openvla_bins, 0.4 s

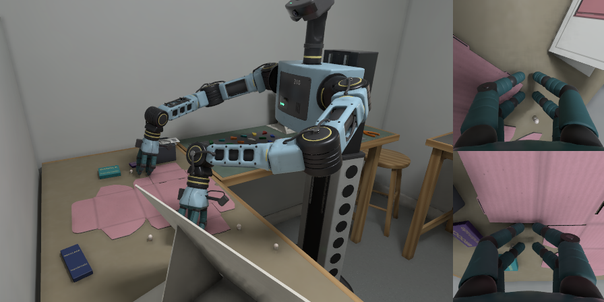R -326 76 1151, -28 93 23, 44 34 -83, 11, tips 18 -14 131, 19 13 131, -19 14 131, -19 -14 131. L -100 229 779, -16 99 -6, -28 -10 -96, 11, tips 19 14 131, 19 -13 130, -19 -13 131, -19 14 131. Base. Camera 521, 1 -93 -37

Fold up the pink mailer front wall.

149 124 139 128 131 129 30 128 128 128 128 128 128 128 128 128 128 128 128 145 124 137 129 131 128 35 128 128 128 128 127 129 128 128 128 128 128 128 128 128 128
